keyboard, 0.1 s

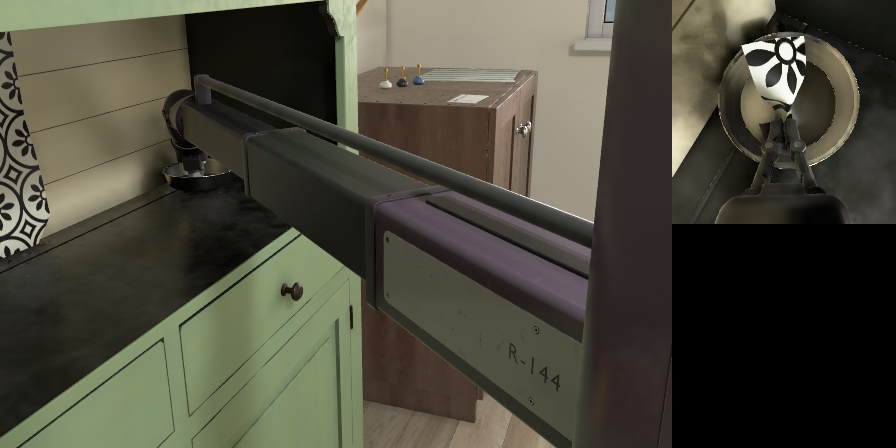R -289 364 1369, -8 76 64, 99 0 13, 2. Camera 402, -1 33 94, 100 3 0

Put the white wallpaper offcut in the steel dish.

> z10
